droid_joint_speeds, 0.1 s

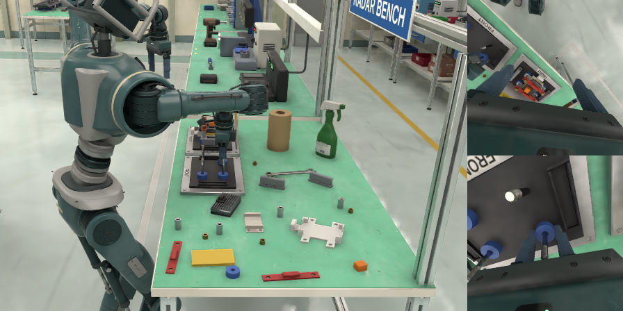R joints 90 16 -110 93 -91 71 -63, 435 -24 891, 0 0 -100, 64 77 0, 33. L joints -16 127 37 123 -51 84 -132, 328 256 1162, 0 0 -100, 0 100 0, 110. Torso joints 431. Base. Camera -500 -1425 1619, 53 75 -39, 83 -56 3

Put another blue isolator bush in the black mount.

[0.00, 0.00, 0.00, 0.01, -0.01, -0.01, 0.01, 0.56, 0.00, 0.00, 0.00, 0.00, 0.00, 0.00, 0.00, 0.00, -0.001, 0.000, 0.000, 0.00]
